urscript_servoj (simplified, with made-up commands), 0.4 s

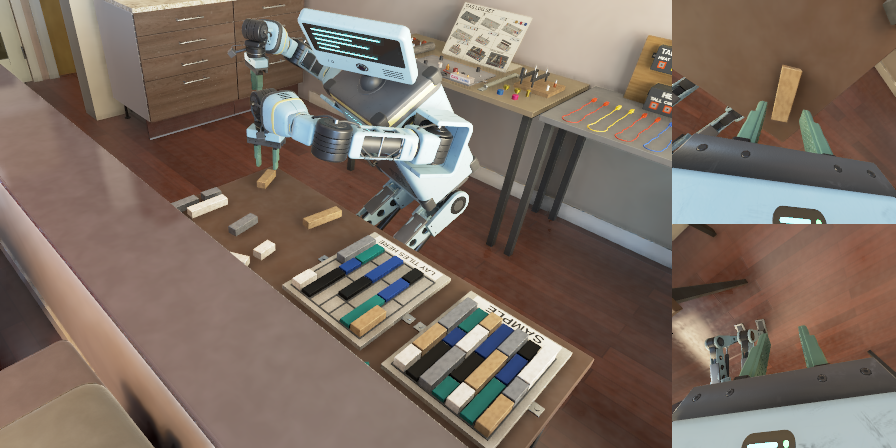R joints 161 86 -94 120 -71 115 -142, 364 -437 166, 0 1 -100, 0 -100 -1, 41. L joints 137 2 -92 86 102 -89 128, 477 -65 63, 0 1 -100, 70 -71 -1, 47. Torso joints 269. Base. Camera 996 1269 842, -42 -70 -58, -88 47 6
right: servoj([2.8016, 1.5056, -1.6363, 2.0900, -1.2418, 2.0107, -2.4837])
right: rq_move(161)
left: servoj([2.3908, 0.0402, -1.6102, 1.5063, 1.7751, -1.5592, 2.2403])
left: rq_move(147)
set_torso([0.269])
set_base([0.000, 0.000, 0.0000])

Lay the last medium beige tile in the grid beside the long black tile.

left: servoj([2.3791, 0.0484, -1.6171, 1.5131, 1.7631, -1.5506, 2.2366])
